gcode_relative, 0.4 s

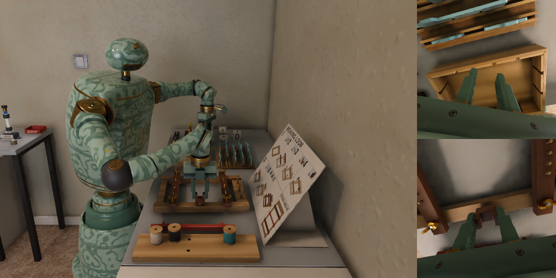R 507 -211 65, 0 0 -100, 95 31 0, 33. L 396 262 127, 0 0 -100, -19 -98 0, 30. Base. Camera 797 -1134 602, -26 91 -32, 96 27 1

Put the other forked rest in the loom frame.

T1 G91 G1 X-0.3 Y0.4 Z-6.4 A0.0 B0.0 C0.0 S0.1
